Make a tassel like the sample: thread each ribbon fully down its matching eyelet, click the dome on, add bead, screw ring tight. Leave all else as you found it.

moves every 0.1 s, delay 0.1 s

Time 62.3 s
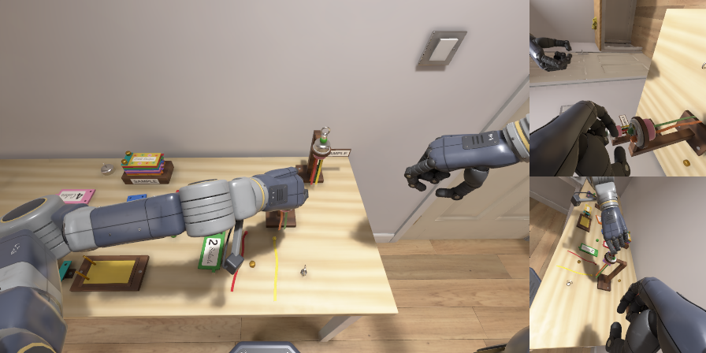C549 R579589315500600500409500542006t518532606i518562608m507543574r490540566l479539560e630571243 L512606328499569573400500499007t518469606i518438607m507456570r490460563l478460556e412589295 E500549

L470529474479500500500r500500502e470502472
L471541482476500500500r500500502l501500502e472505469
L476548494474501500500m500500501e481506475
L484551510475501500500
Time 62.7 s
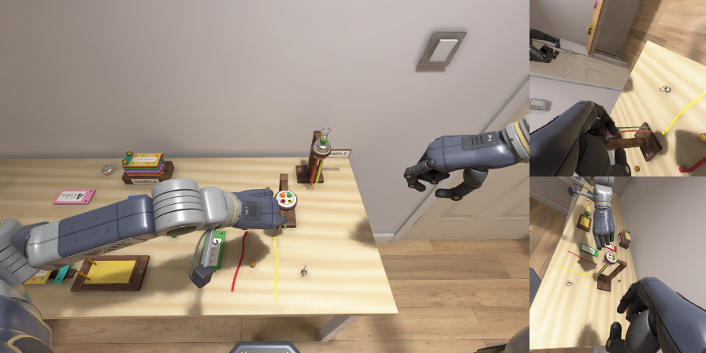C549 R579589315500600500409500542006t518532606i518562608m507543574r490540566l479539560e631571243 L501621318500589546400500499010t518471606i518435607m507456573r490460565l478460558e402591285 E500549

L489551520476500500500l500501501
L492551522477500500500
L493545521480500500500
L495534515485500500500
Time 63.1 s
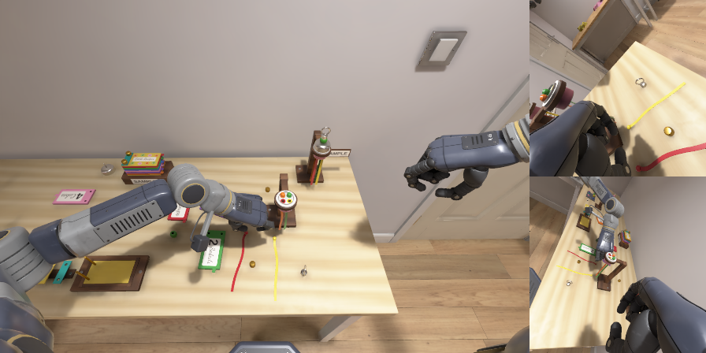C549 R579589315500600500409500542006t518532606i518562608m507543574r490540566l479539560e631571243 L496644325500599512400500500011t518471606i517435607m507456574r490460566l478461559e402594282 E500549

L496522509491500500500
L498510503l501500500
hold
L499499499500500500500
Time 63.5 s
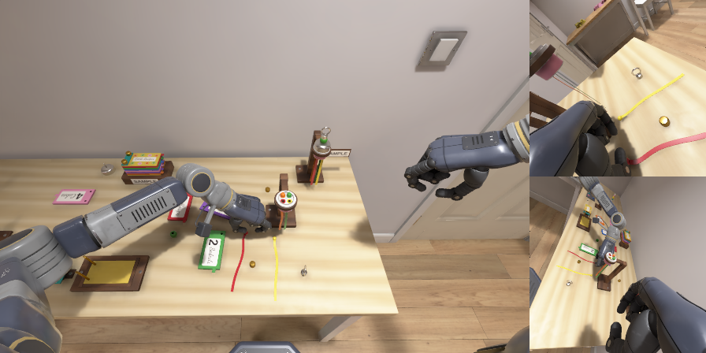C549 R579589315500600500409500542006t518532606i518562608m507543574r490540566l479539560e631571243 L495652328500600500400500500011t518471606i517435607m507456574r490460566l479461559e407597285 E500549

hold
hold
L507503500
L515507500
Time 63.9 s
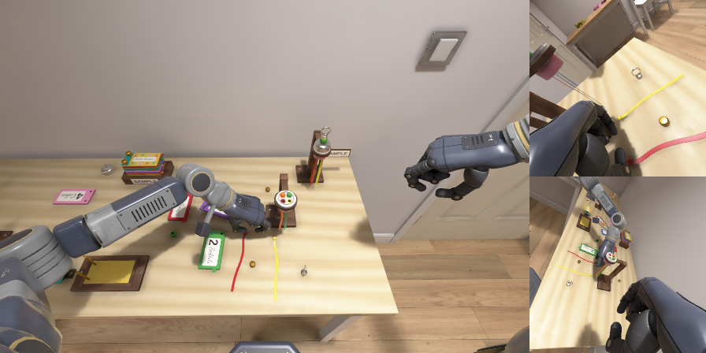C549 R579589315500600500409500542006t518532606i518562608m507543574r490540566l479539560e631571243 L495653328500600500400500500011t518471606i517435607m507456574r490460566l479461559e407597285 E500549

L520510499e514502510
L522511499e515502511
L522512499e517504510
L520512499e516505508
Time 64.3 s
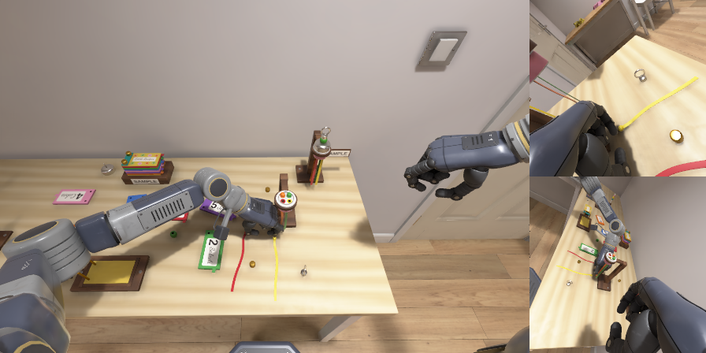C549 R579589315500600500409500542006t518532606i518562608m507543574r490540566l479539560e631571243 L504657329500600499400500500011t518471606i517435607m507456574r490460566l479461559e413598289 E500549

L515511499
L509510499
L505510499
L504510499
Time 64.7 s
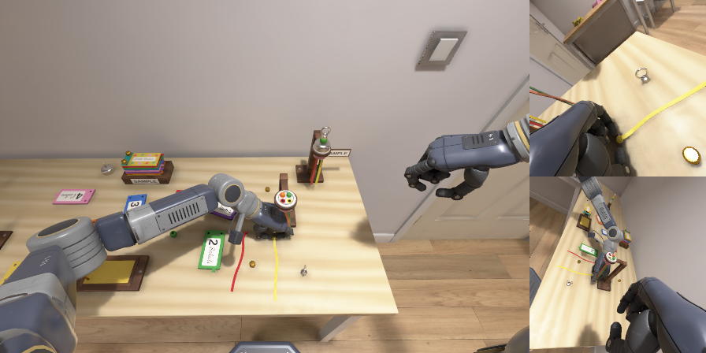C549 R579589315500600500409500542006t518532606i518562608m507543574r490540566l479539560e631571243 L510662329500600500400500500011t518471606i517435607m507456574r490460566l479461559e419600292 E500549

L502506499
hold
Lt500496501i500503502
hold
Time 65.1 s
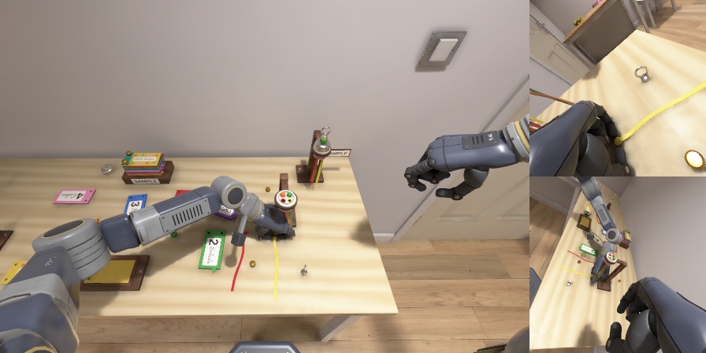C549 R579589315500600500409500542006t518532606i518562608m507543574r490540566l479539560e631571244 L511664329500600500400500500010t518471606i518436606m507456574r490460566l479461559e420601292 E500549

Li500504501
L498504499t500497500i500504501
Li500504501
Lt500498500i500504501
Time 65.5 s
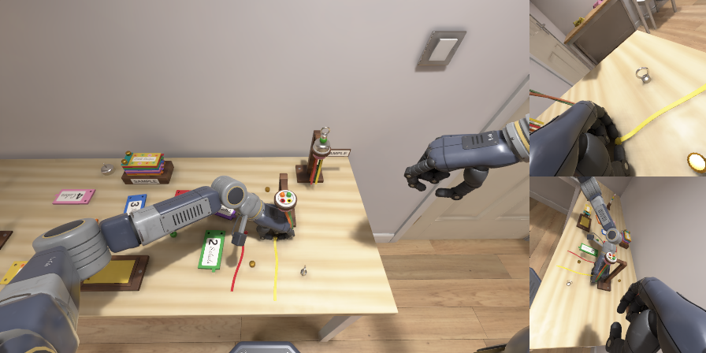C549 R579589315500600500409500542006t518532606i518562608m507543574r490540566l479539560e630571244 L512664329501600500400501500003t518467606i518440607m507456574r490460566l479461559e420602292 E500549

Lt500498501i500504501
Lt500497500i500504500
Lt500500499i500501499
Lt501497498i501504498m500500497r500500498l500500498
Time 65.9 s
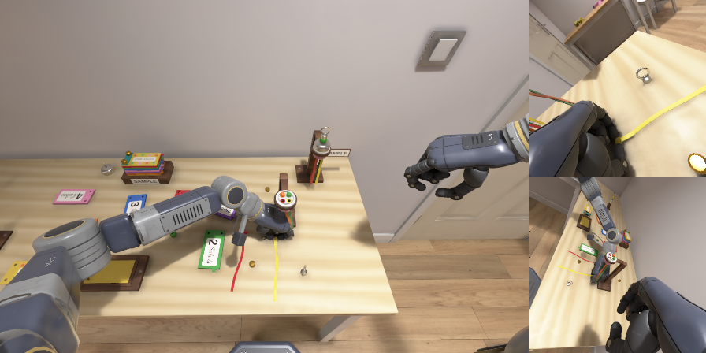C549 R579589315500600500409500542006t518532606i518562608m507543574r490540566l479539560e631571244 L512664329501600500400501500001t517465606i518442607m507456574r490460566l479461559e420602292 E500549

Lr500500497
Lm500500497r500500497l501500497
Li500503500m500500497r500500497
Lm500500497r500500497l501500498
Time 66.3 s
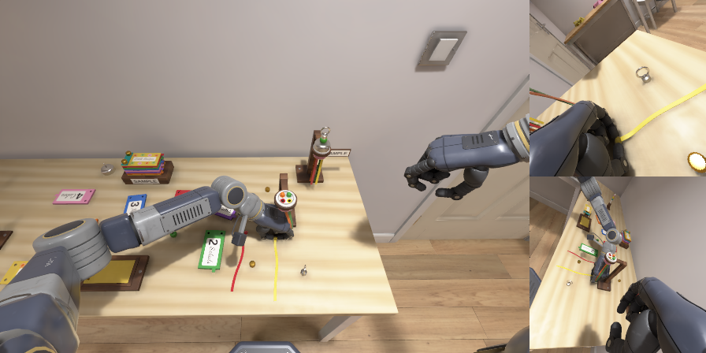C549 R579589315500600500409500542006t518532606i518562608m507543574r490540566l479539560e631571243 L512664329501600500400501500000t518464605i519443606m507456571r490460563l479461557e420602292 E500549

Lt500498499m500500497r500500497l500500498
L496502498
L494500499m500500497r500499498l500499498
L490496499
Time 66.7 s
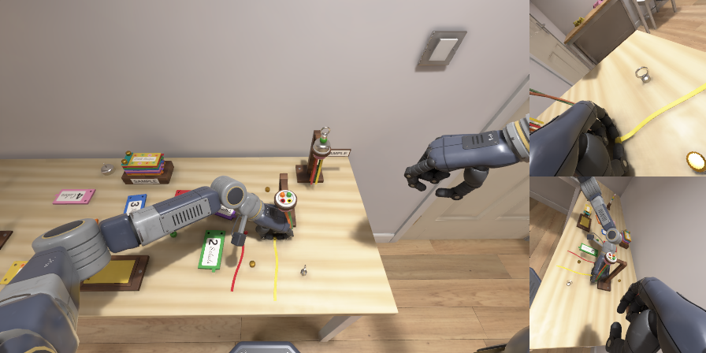C549 R579589315500600500409500542006t518532606i518562608m507543574r490540566l479539560e630571243 L511664329500600500400500500000t518465605i519443607m507456567r490460560l479461554e420602292 E500549

L485491499
L480485499r500499499l500499499
L475481499t500498500i500502500m500500501r499499500l500500501e481491493
L473477499e479488493
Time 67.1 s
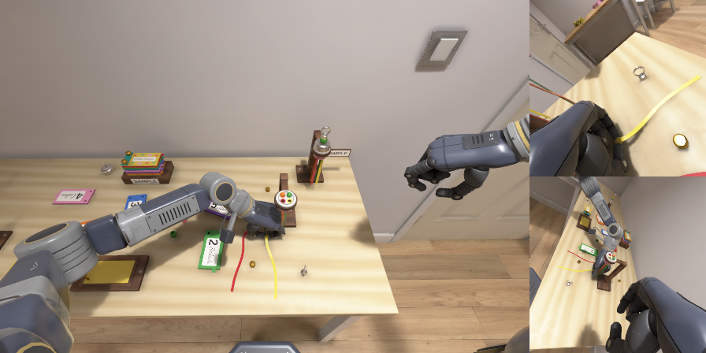C549 R579588315500600500409500542006t518532606i518562608m507543574r490540566l479539560e631571243 L504659329500600500400500500000t518465606i519443607m507456565r490459558l479459553e415601289 E500549

L474473499m500500502r500500501e480487493
L478468499r500500501e482486495
L482463499e485484498
L488458499e489482503
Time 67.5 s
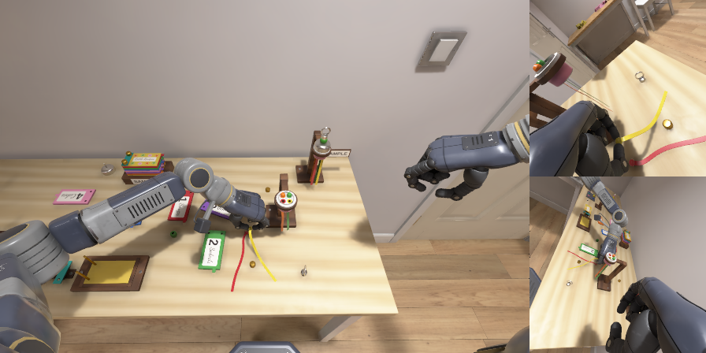C549 R579589315500600500409500542006t518532606i518562608m507543574r490540566l479539560e631571243 L494646329500600500400500500000t517465606i518443608m507456567r490459560l478459554e406595286 E500549

L494454499t500497499i500503498e492479507
L497452499i501504498e495477509
L499451500t501496499m500500499r500499499e497477510
L500450499t501496498m500500498l500500499e498475511
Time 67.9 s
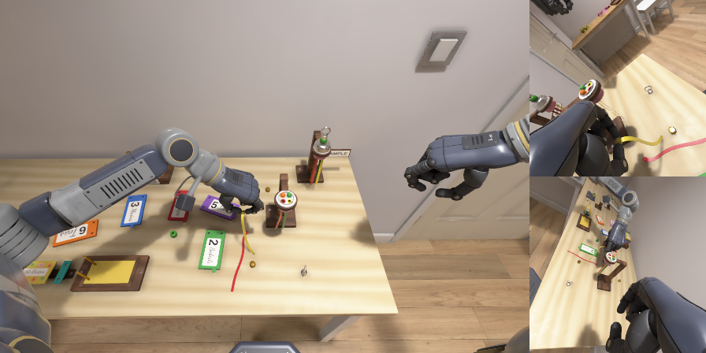C549 R579589315500600500409500542006t518532606i518562608m507543574r490540566l479539560e631571243 L491626329500600500400500500000t517465606i519443608m507456567r490459560l478459554e402586288 E500549

L500450499r500499498e499473511
L500451499
L500451499500499500500
L500451499l501499499e504472510
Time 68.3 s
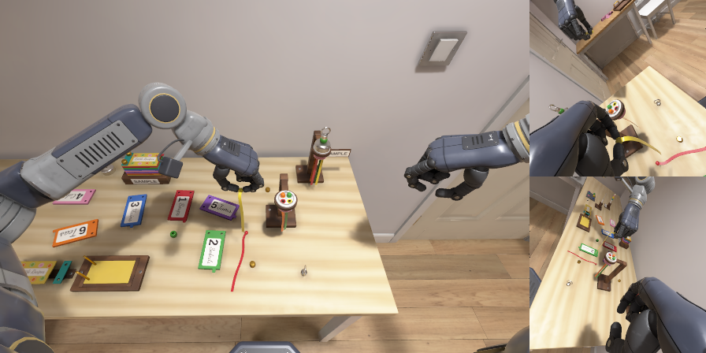C549 R579589315500600500409500542006t518532606i518562608m507543574r490540566l479539560e631571243 L491603329500600500400500500000t518464606i519443608m507456565r490458558l478459553e402574293 E500549

L502451500t500497499e505470510
L506453501e509472511
L512457501e515473514
L521464502t500498499i500502499m500500501r500500501l500501501e521477516
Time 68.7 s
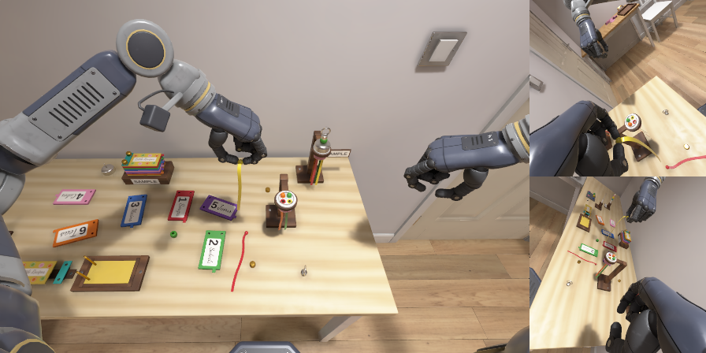C549 R579589315500600500409500542006t518532606i518562608m507543574r490540566l479539560e631571243 L494582329500600500400500499000t517464606i519443608m507456565r490458558l479459552e404562297 E500549

L528471503e526478517
L534479505m500500502r500501502l500501502e530480517
L537488505e531487516
L534494504e528492513
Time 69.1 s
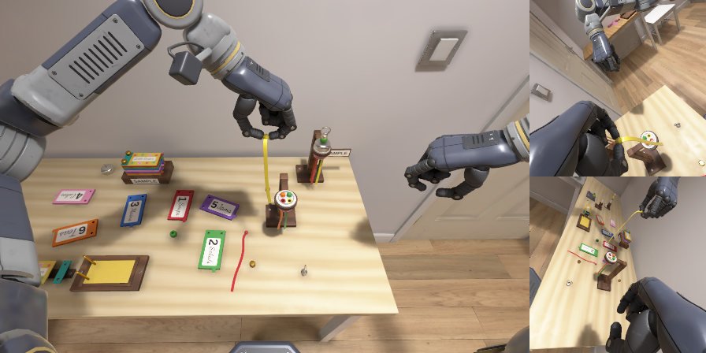C549 R579588315500600500409500542006t518532606i518562608m507543574r490540566l479539560e631571243 L507570331500600500400500499000t517465606i518443608m507456567r490459559l478460554e415551304 E500549

L528498503e525493510
L520499502
L512499501
L506500500
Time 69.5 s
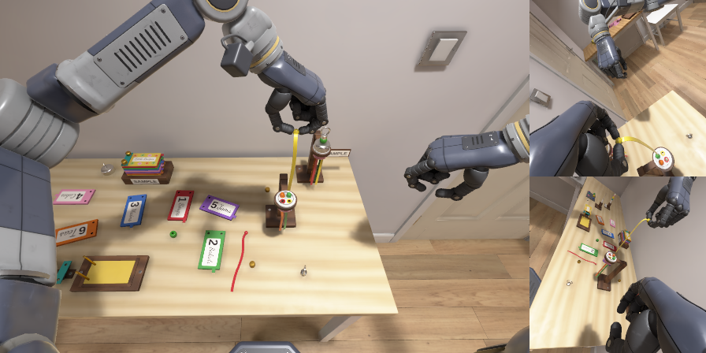C549 R579589315500600500409500542006t518532606i518562608m507543574r490540566l479539560e630571243 L519569333500600500400500499000t517465606i518443608m507456567r490459560l478460554e426548309 E500549

L501500500
hold
hold
hold
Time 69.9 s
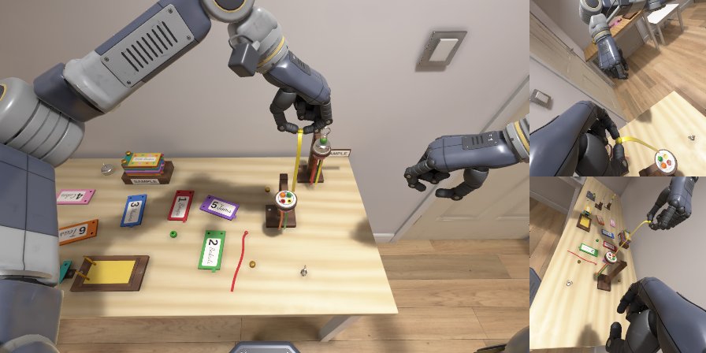C549 R579589315500600500409500542006t518532606i518562608m507543574r490540566l479539560e631571243 L520570333500600500400500499000t517465606i518443608m507456567r490459560l478460554e428548310 E500549

hold
L499499498
hold
hold
